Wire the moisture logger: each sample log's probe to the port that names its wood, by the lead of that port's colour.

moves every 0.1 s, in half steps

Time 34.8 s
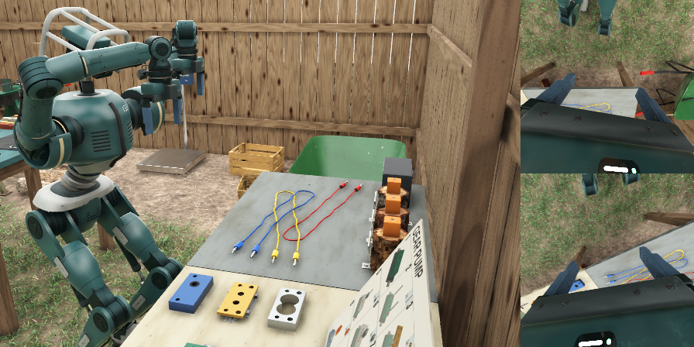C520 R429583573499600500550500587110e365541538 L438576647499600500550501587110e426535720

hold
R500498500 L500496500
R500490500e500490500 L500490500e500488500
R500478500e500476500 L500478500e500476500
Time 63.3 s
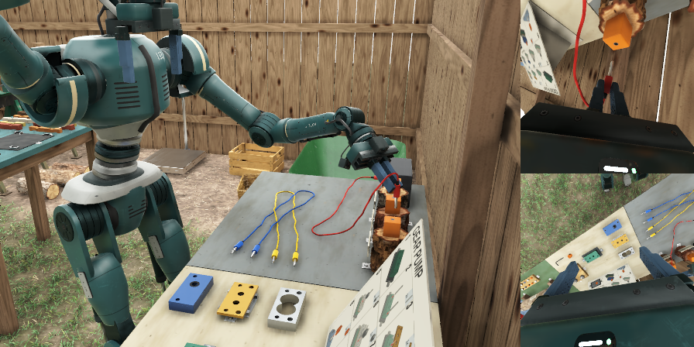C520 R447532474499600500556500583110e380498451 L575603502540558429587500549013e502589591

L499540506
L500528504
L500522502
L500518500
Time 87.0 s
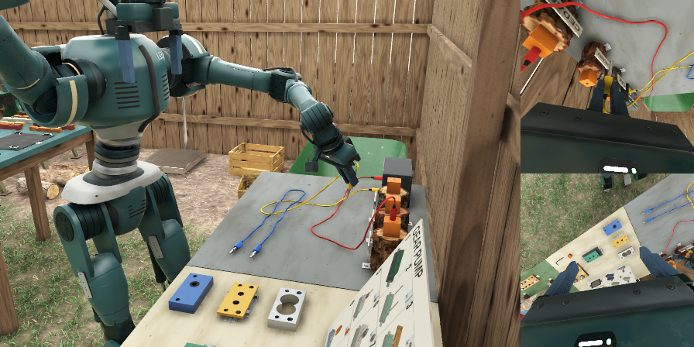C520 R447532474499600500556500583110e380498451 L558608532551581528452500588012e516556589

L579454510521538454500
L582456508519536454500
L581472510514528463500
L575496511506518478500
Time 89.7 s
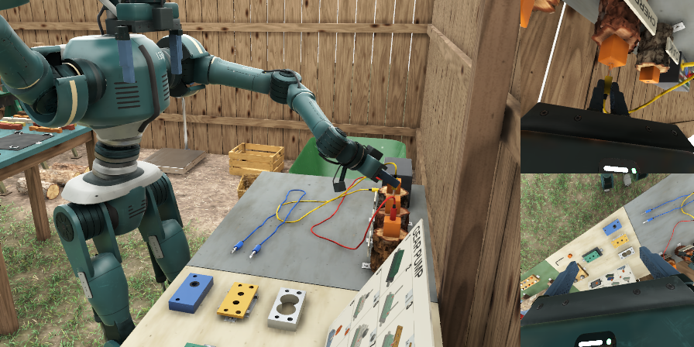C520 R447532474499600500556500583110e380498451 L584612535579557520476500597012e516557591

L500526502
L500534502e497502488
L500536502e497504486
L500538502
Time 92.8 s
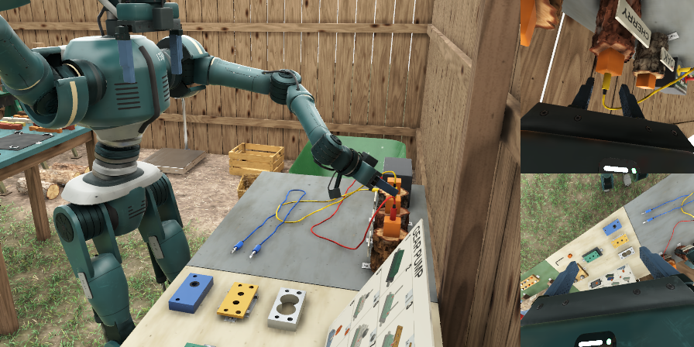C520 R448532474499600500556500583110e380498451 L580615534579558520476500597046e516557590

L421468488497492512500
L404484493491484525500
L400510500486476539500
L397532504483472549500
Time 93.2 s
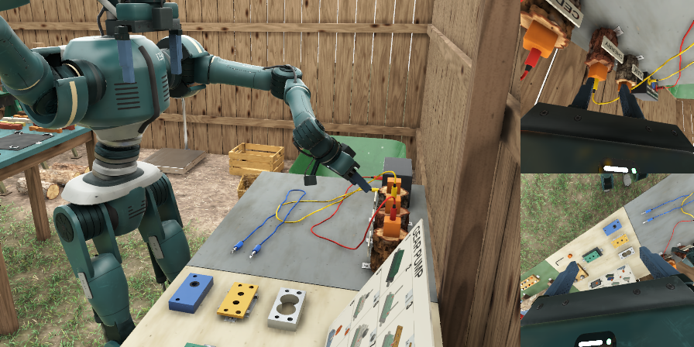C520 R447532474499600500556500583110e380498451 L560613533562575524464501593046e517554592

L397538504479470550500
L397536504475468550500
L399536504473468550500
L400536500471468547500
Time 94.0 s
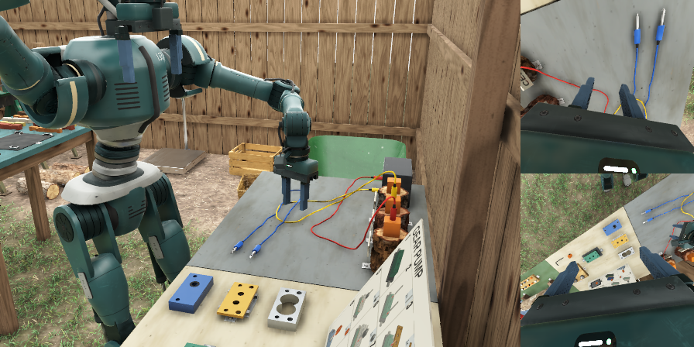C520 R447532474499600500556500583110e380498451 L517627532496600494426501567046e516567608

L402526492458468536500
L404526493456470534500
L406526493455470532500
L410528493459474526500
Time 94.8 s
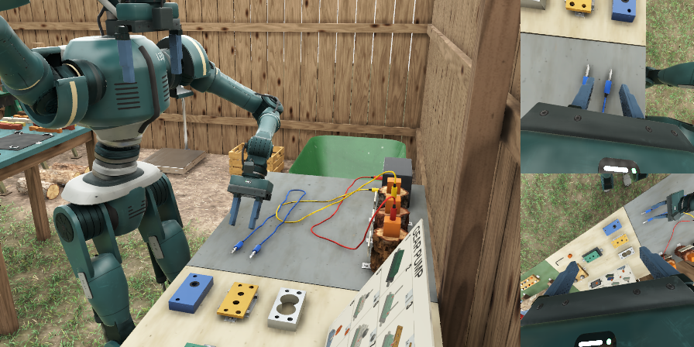C520 R447532474499600500556500583110e380498451 L483640530477582448409500541046e504583633

L490512501
hold
hold
hold
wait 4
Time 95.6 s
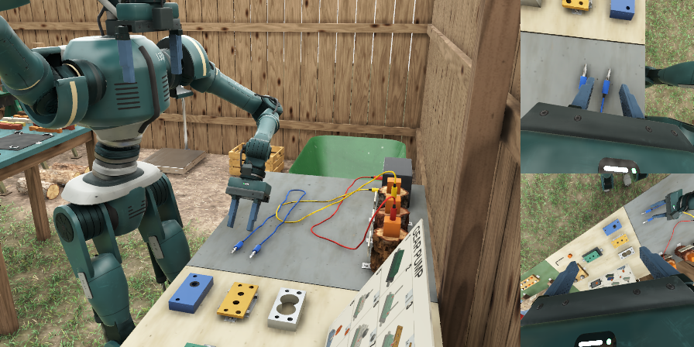C520 R447532474499600500556500583110e380498451 L483640530477582448409500541046e503584633

L500518500500502502486
L498536500
L496548502500504500500
L496550502500506500500
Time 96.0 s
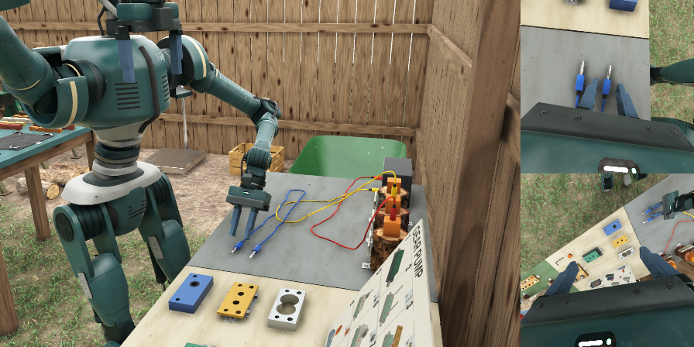C520 R447532474499600500556500583110e380498451 L482648531475582448410500544032e502586632

L498542502
L500530500
L500516502
hold
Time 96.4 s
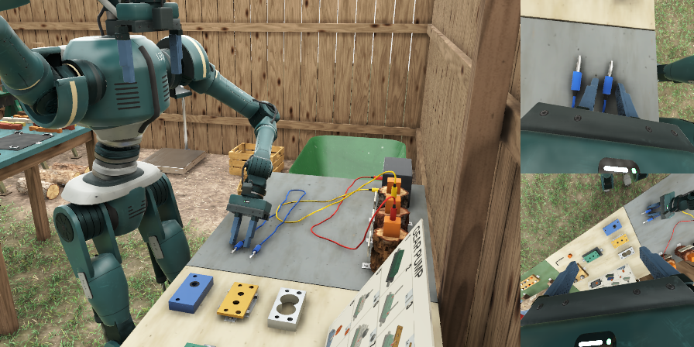C520 R447532474499600500556500583110e380498451 L482653531474582448411500545032e501588631

hold
L500502500500500500468
hold
L500502500
hold
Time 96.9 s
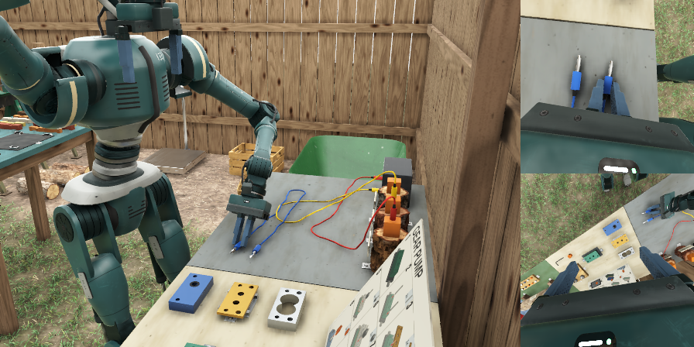C520 R447532474499600500556500583110e380498451 L482653531474582448411500545013e501588631

hold
hold
L500490500
L500468500
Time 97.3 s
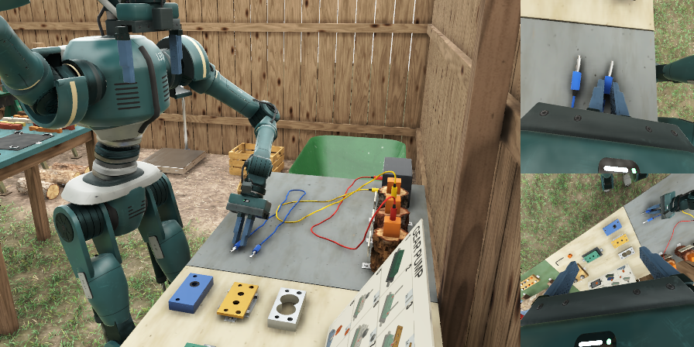C520 R447532474499600500556500583110e380498451 L482652531474582448410500545013e501588631

L506440501502502498500
L515416508506504497500
L541414516517510490500
L571434529532518483500
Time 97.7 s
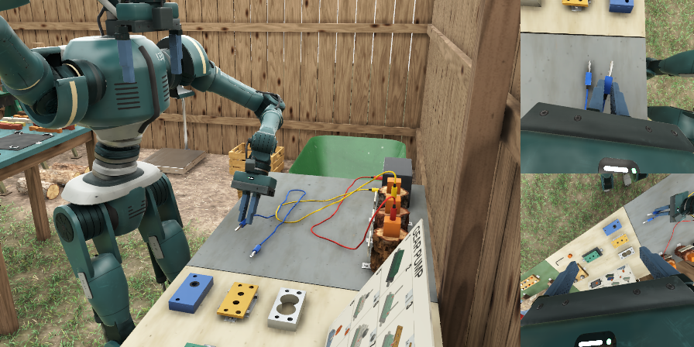C520 R447532474499600500556500583110e380498451 L486637532476585454412501548013e505581632

L597450540541526476500
L608458543543528470500
L612460543541528468500
L616460544542528466500
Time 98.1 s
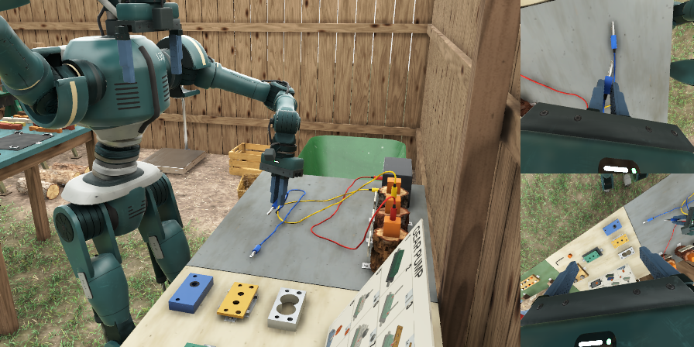C520 R447532474499600500556500583110e380498451 L508627541488598485423501564013e513571624

L616460544540528464500
L618458542538528460500
L618458542534530457500
L619456540532530457500
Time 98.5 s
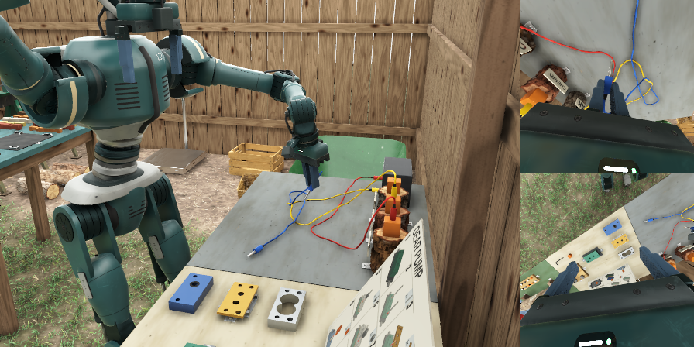C520 R447532474499600500556500583110e380498451 L536618551520597514441500581013e516562618

L619454538531528455500
L619452536527528452500
L619452536525528452500
L617452534523530452500
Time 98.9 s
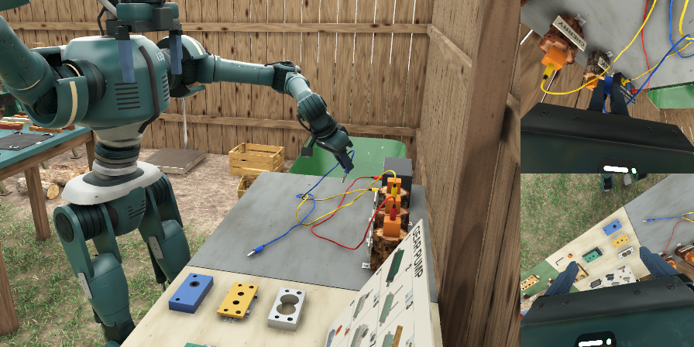C520 R447532474499600500556500583110e380498451 L562607559555580525459500591013e518555619

L615454531519528454500
L612462529514526455500
L600478524509520467500
L582500520504512480500
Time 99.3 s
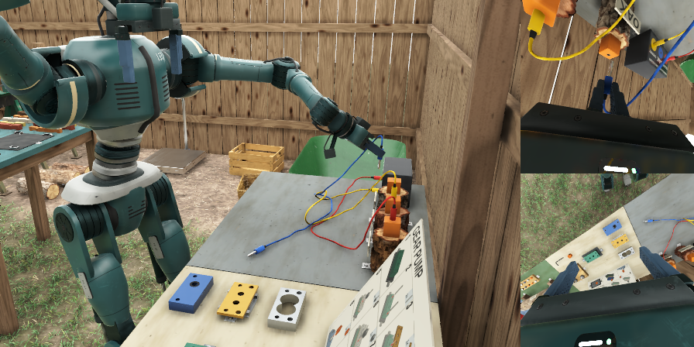C520 R447532474499600500556500583110e380498451 L584601565578559521475500597013e517552623

L565514514
L549520511500502498500
L532516505
hold
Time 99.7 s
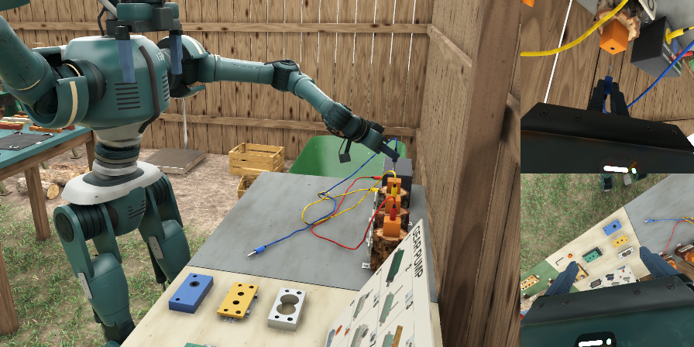C520 R447532474499600500556500583110e380498451 L593604568579558520476500597013e517553622

L502502500
hold
hold
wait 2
L502514498
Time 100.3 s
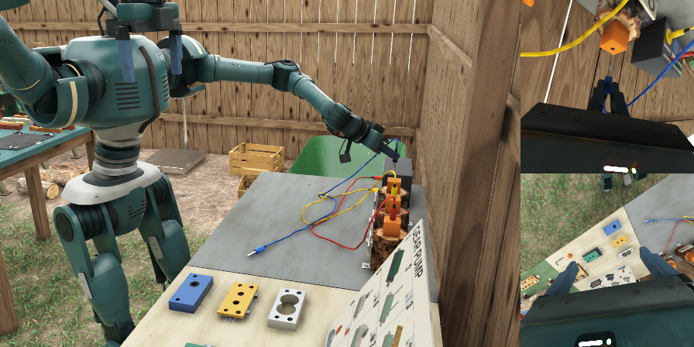C520 R447532474499600500556500583110e380498451 L593604568579558520476500597013e517554622

L506528497
L504530496
L502522498
L500516500
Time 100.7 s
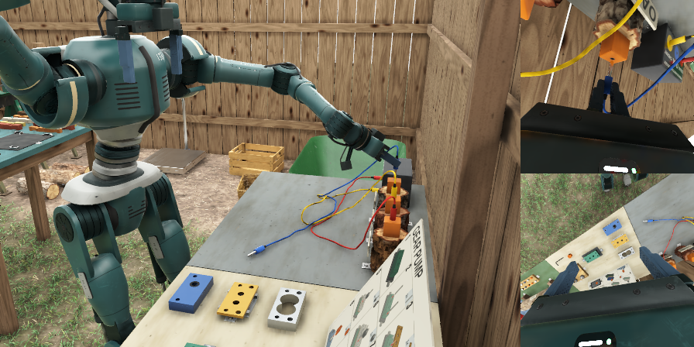C520 R448532474499600500556500583110e380498451 L594609567579558520476500597013e517556620

L500514500
L500510500
hold
hold
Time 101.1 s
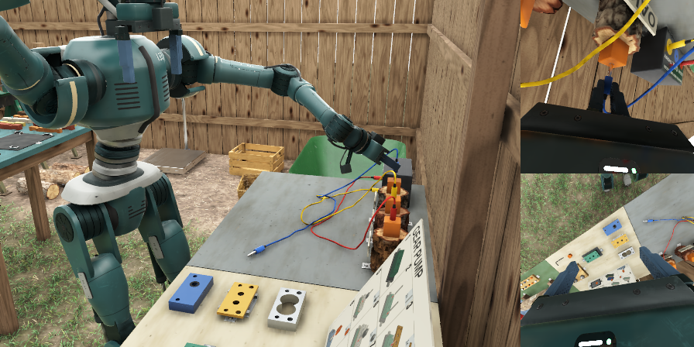C520 R447532474499600500556500583110e380498451 L594612567579558520476500597013e517557620

hold
L500512500
L500526500
L502534500500500498500
L502536500
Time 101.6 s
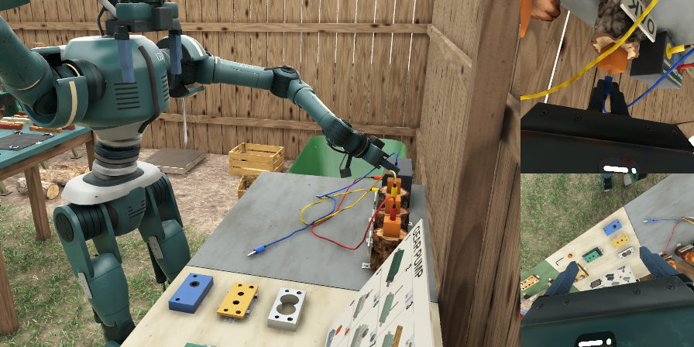C520 R447532474499600500556500583110e380498451 L594615567580557520476500597013e517558619

L502538500
L502546500
L502536500
hold
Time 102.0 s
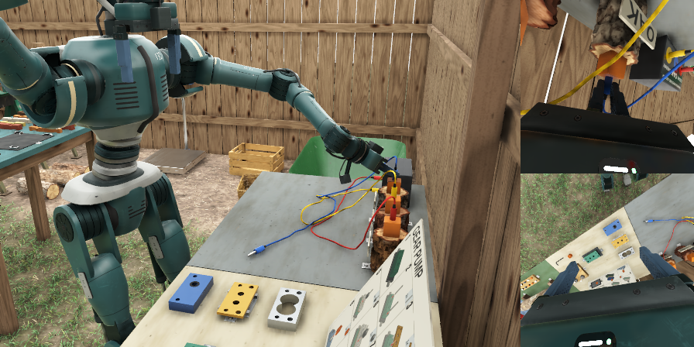C520 R447532474500600500556500583110e380498451 L594618567581555520475501597013e517560617

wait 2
L502534500
L502536500
hold
L502534500
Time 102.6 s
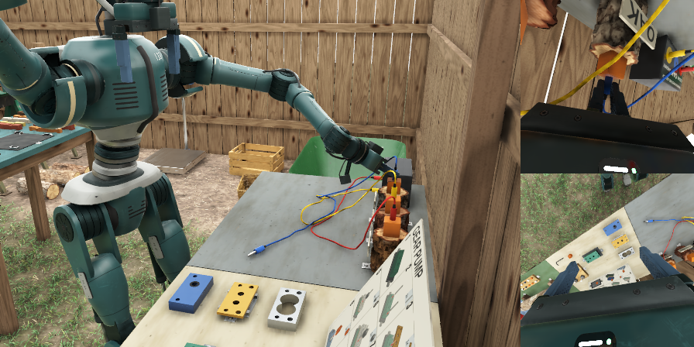C520 R446532474500600500556500583110e380498451 L594618567581555521475501597013e517560617

L502526500
L500516500
L500508500
L500500500
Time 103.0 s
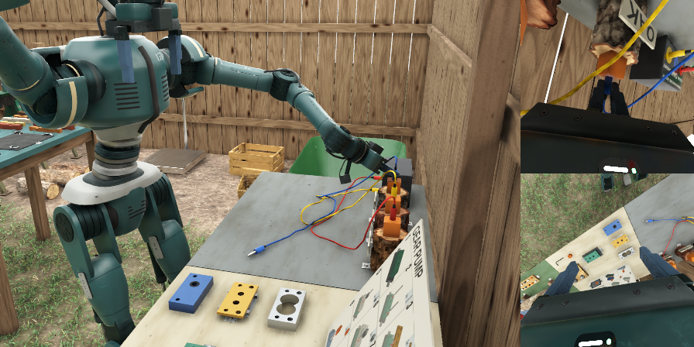C520 R447532474499600500556500583110e380498451 L594618567581555520476500597013e517560618

hold
hold
hold
L498500500500500502534
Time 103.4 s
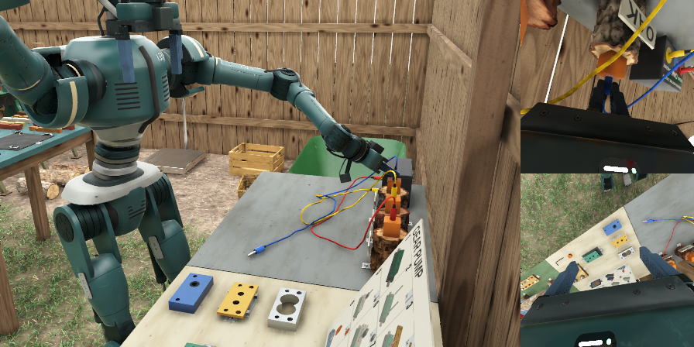C520 R447532474499600500556500583110e380498451 L594618567580557520476500597013e517560618

hold
L500498500
hold
hold
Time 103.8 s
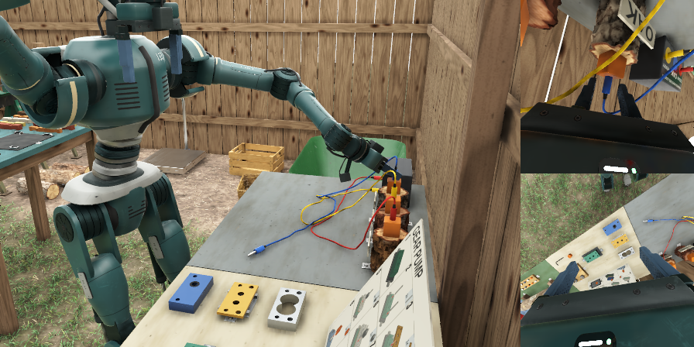C520 R447532474499600500556500583110e380498451 L594617567580557520476500597045e517559618

hold
L490494497
L471480493
L443470484499498506500
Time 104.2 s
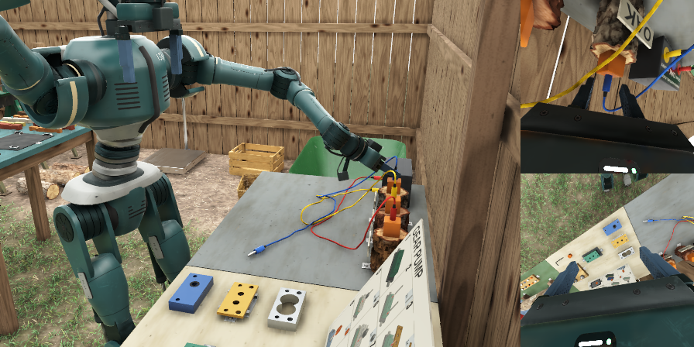C520 R448532474499600500556500583110e380498451 L591616566580557520476500597047e517559619

L414470475496494516500
L397488468491486531500
L393516461486480545500
L392536455481478554500
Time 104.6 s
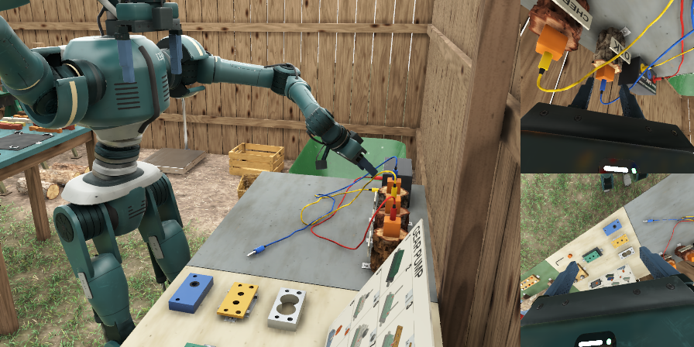C520 R447532474499600500556500583110e380498451 L571613560564573522468501595047e517557619

L392544455478476558500
L392540453474476558500
L390540451472476558500
L390536451470476555500
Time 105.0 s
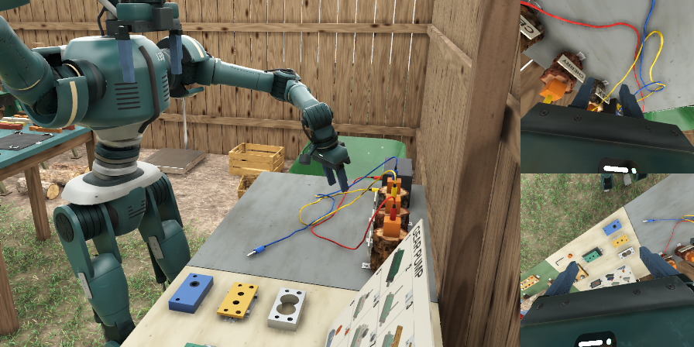C520 R447532474499600500556500583110e380498451 L548621550525596514451501587047e517561615

L390534449469476553500
L393532447465478551500
L393532447463478549500
L395530447459476548500
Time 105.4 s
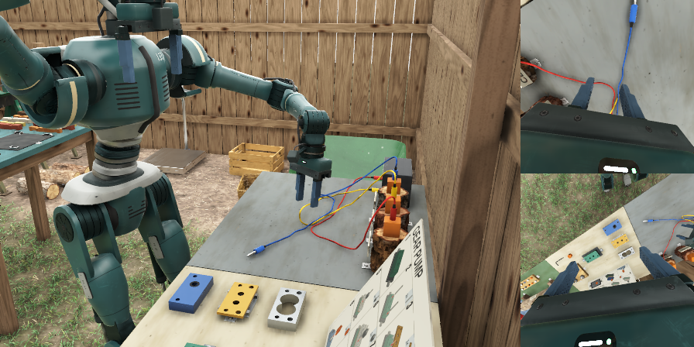C520 R447532474499600500556500583110e380498451 L528627540492599493439500579047e514569617

L397526446457476546500e477544532
L403530448462478540500e475544528
L408540453469484531500
L425544462480490518500
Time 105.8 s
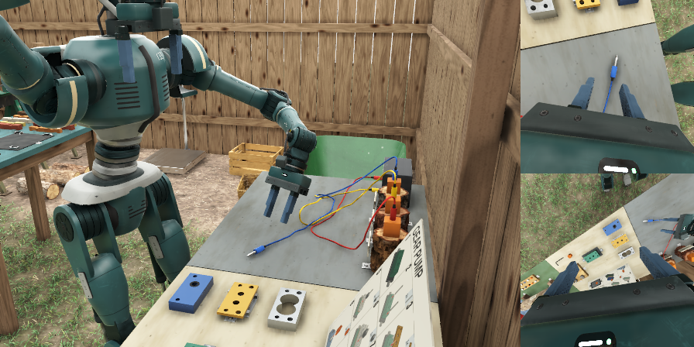C520 R447532474499600500556500583110e380498451 L504635528464585461425500567047e509579622

L448538475491496507500
L471526485
L490514495
hold
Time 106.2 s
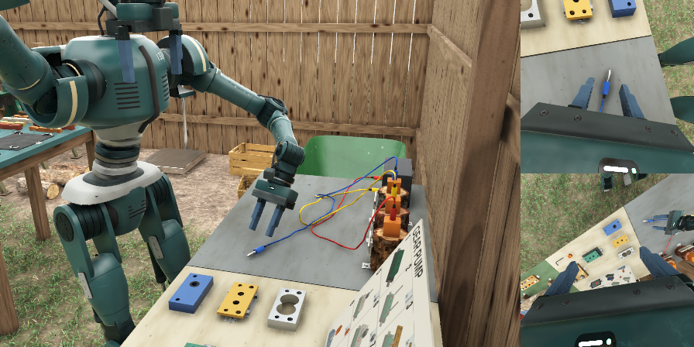C520 R447532474499600500556500583110e380498451 L497640524463582457424500565047e507583621

hold
L500500500
L500508500500500500485
L498526502
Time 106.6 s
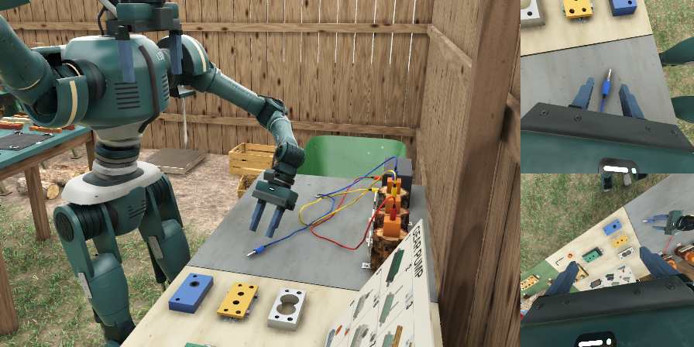C520 R447532474499600500556500583110e380498451 L497642524463582457424500565041e507584621

L498542504500502500500
L498552504
L498548502498502500500
L498536502
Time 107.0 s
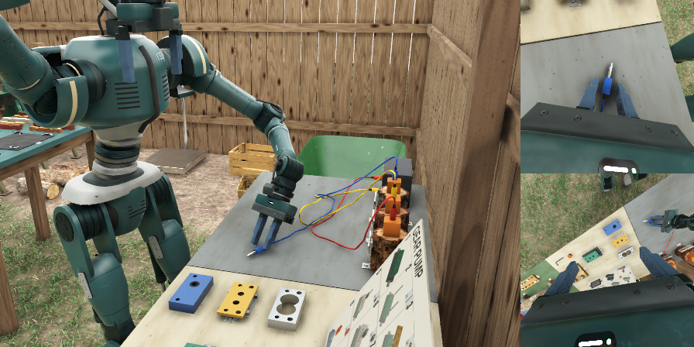C520 R447532474499600500556500583110e380498451 L496652525462582457425500566032e505587620

L500522502500500500500
hold
hold
hold
L500502500500500500468
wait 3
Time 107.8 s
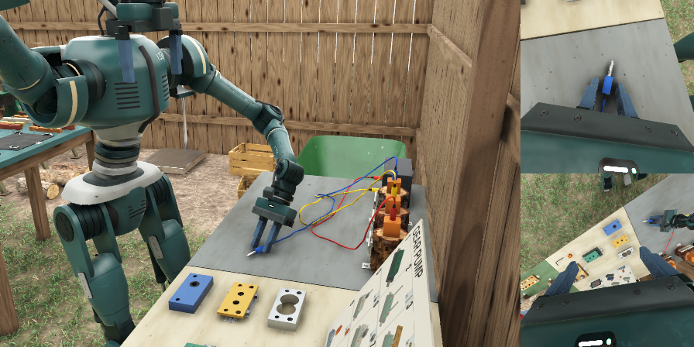C520 R447532474499600500556500583110e380498451 L496653525462582457425500566032e504588620

hold
hold
hold
hold
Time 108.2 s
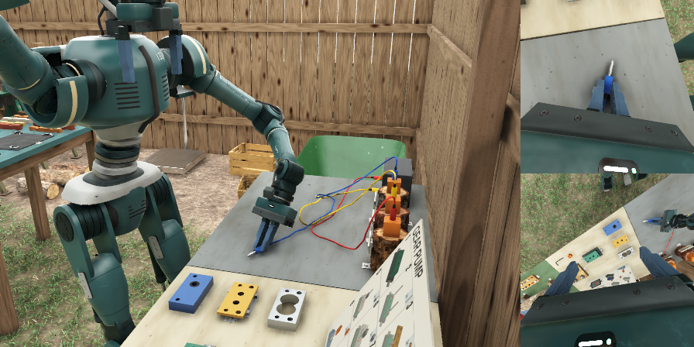C520 R447532474499600500556500583110e380498451 L496653525462582457425500566013e504588620

hold
hold
L500490500
L500468500
L507446509500494500500
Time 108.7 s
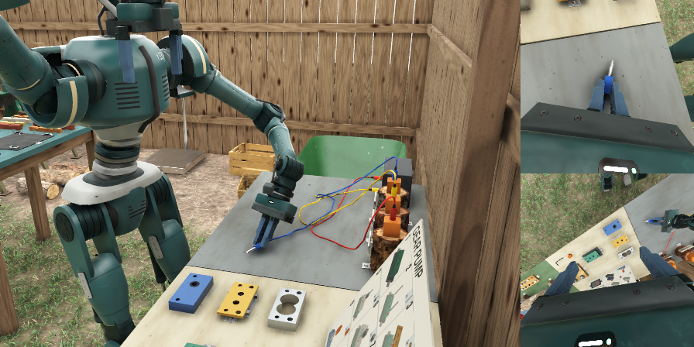C520 R447532474499600500556500583110e380498451 L496649525462582457425500566013e505587620

L522432526500484500500
L541442550500470500500
L561470574500456500500
L572494587500446502500
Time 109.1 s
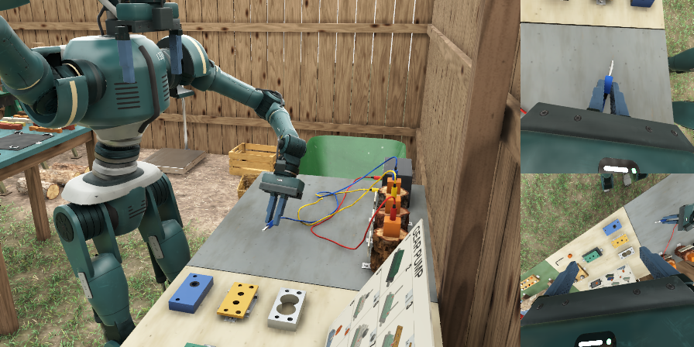C520 R447532474499600500556500583110e380498451 L506639538475582449410500545013e505580634

L573500592500444502500
L573500592500444500500
L575498594500444500500
L577498596500444500500
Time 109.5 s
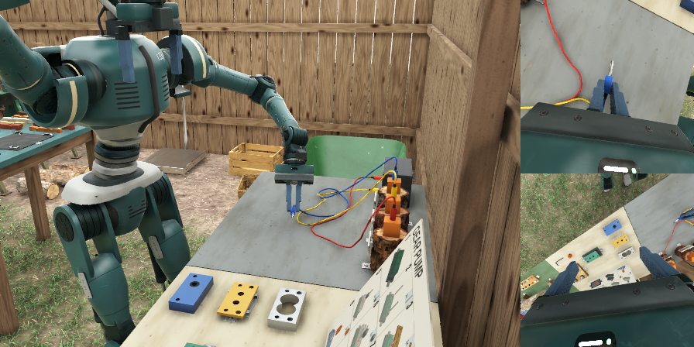C520 R447532474499600500556500583110e380498451 L522639558497582443400500504013e499570653

L577498596500444500500
L575500596500444500500
L577500596500444498500
L577500598500444498500
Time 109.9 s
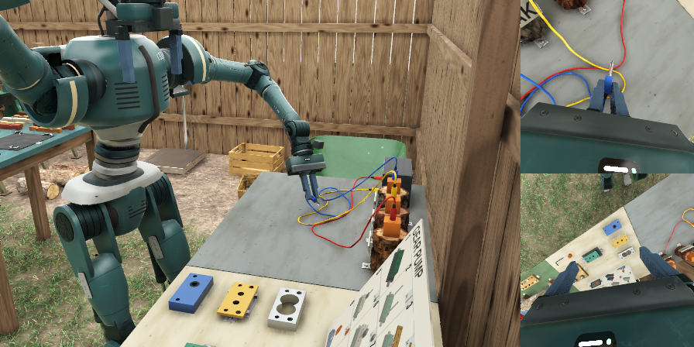C520 R447532474499600500556500583110e380498451 L539639579521582446407500463013e493559664

L575500600500444500500
L575498600500444500500
L575498600502444500500
L574498602502442500500
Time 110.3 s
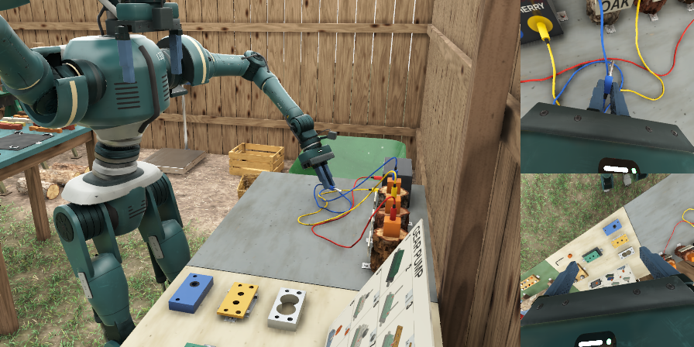C520 R447532474499600500556500583110e380498451 L554638600541582460429500429013e490552668

L574500602500442500500
L574500602500444500500
L573500600500444500500
L571508577500454500500
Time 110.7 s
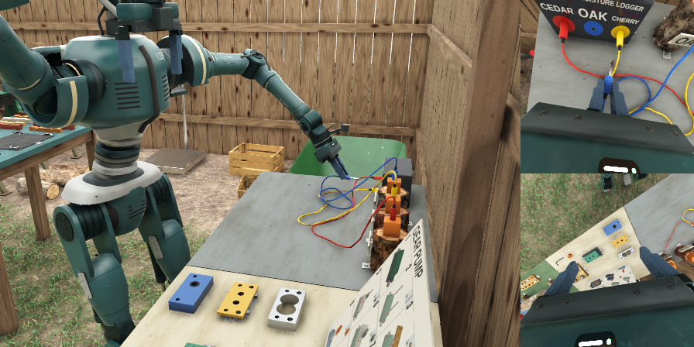C520 R447532474499600500556500583110e380498451 L568638619552582477460500409013e490550669

L568520541500472500500
L559528510500486500500e523548470
L547526495
L529518491
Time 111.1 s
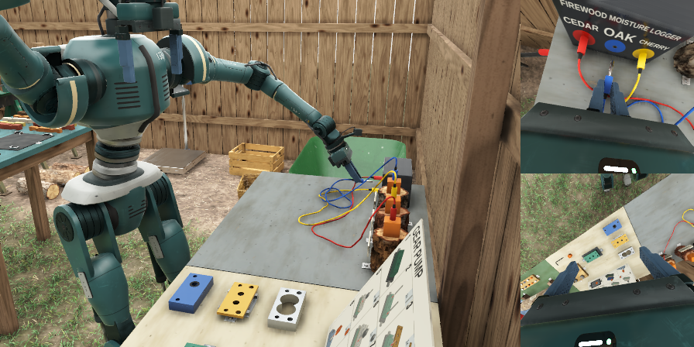C520 R448532474499600500556500583110e380498451 L581643624555582484473499404013e494559663

hold
L502500496
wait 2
L500500500
L502500500
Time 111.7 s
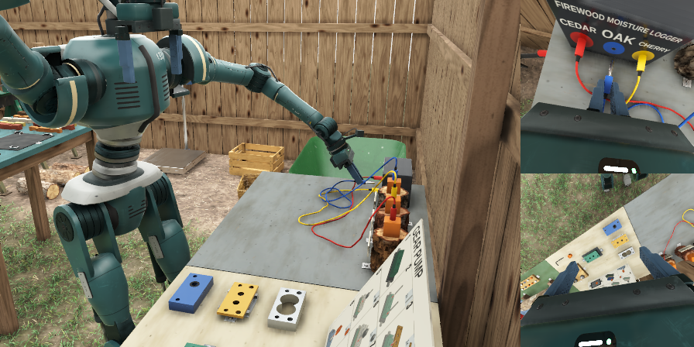C520 R447532474499600500556500583110e380498451 L582644623555582484473500404013e495561662

L514502497
L527504493500502500500
L527504493
L521502494
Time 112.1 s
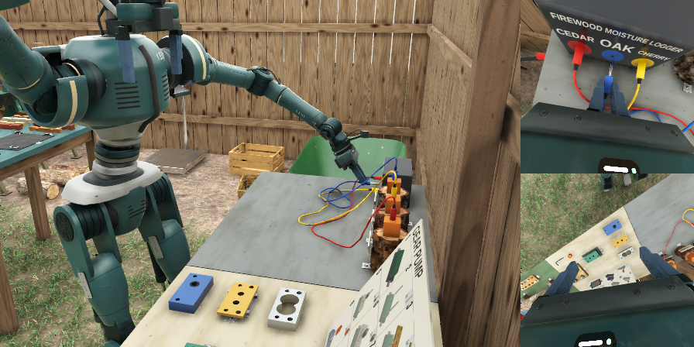C520 R447532474499600500556500583110e380498451 L586645623555582484472500404013e496564659

L517500496
L515498495
L508500497
L504500496
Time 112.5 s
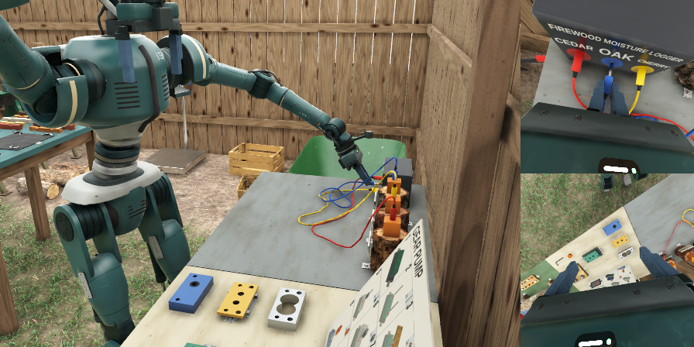C520 R447532474499600500556500583110e380498451 L589645622555582484472500404013e498566657

hold
hold
L511498495
L523498492
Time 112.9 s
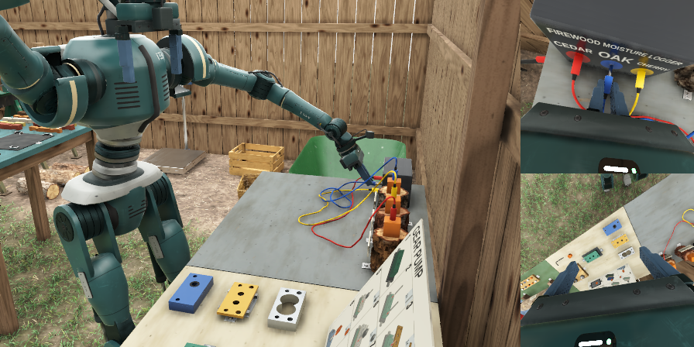C520 R447532474499600500556500583110e380498451 L591645622555582484472500404013e498566656

L529500491
L529500491
L529500491
L533500489
